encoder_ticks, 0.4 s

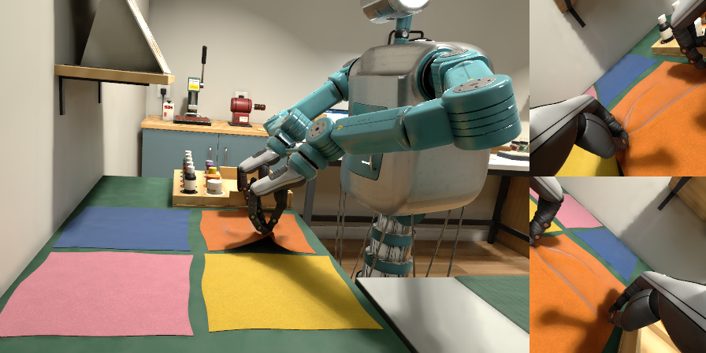R joints 59 6 -79 101 15 -97 85, 453 47 841, 0 4 -100, 100 -6 0, 0, tips 14 41 124, 18 52 126, 6 44 68. L joints 75 63 -95 124 30 -59 76, 462 239 843, 0 -4 -100, -100 6 0, 0, tips 15 -38 124, 20 -46 124, 4 -48 125. Torso joints 287. Base. Camera 669 1006 1131, -24 -94 -22, -97 23 9
2721,2117,1147,3192,2219,941,3011,0,14,41,124,18,52,126,6,44,68,2906,2766,964,3454,2393,1380,2916,0,15,-38,124,20,-46,124,4,-48,125,287,0,0,2048

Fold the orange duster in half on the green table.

2711,2117,1139,3179,2208,957,3014,7,14,31,124,16,62,126,6,44,74,2906,2766,964,3454,2393,1380,2916,0,17,-53,118,19,-34,118,5,-42,122,287,0,0,2048
